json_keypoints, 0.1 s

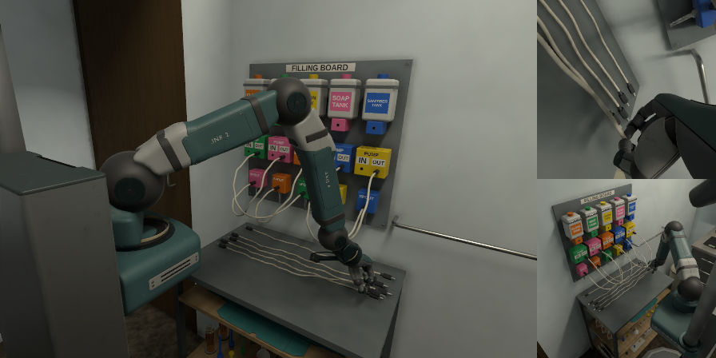R 516 -361 52, -7 -40 -92, 99 -17 0, 0, tips 18 40 106, 19 56 108, 7 44 64. Base. Camera -251 -489 591, 82 50 -28, 53 -85 3
{"arm": {"points": [524.3, -313.6, 161.5, 506.6, -359.5, 51.6, 526.3, -362.9, 51.6], "thumb": [18.0, 39.6, 106.4], "index": [19.0, 55.7, 107.6], "middle": [6.7, 43.8, 64.1]}, "base": [0.0, 0.0, 0.000]}

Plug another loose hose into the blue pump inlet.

{"arm": {"points": [524.7, -314.2, 160.8, 507.0, -360.0, 50.9, 526.7, -363.3, 50.9], "thumb": [18.0, 46.1, 102.8], "index": [19.7, 49.6, 104.1], "middle": [6.7, 44.7, 63.0]}, "base": [-0.2, 0.0, 0.000]}
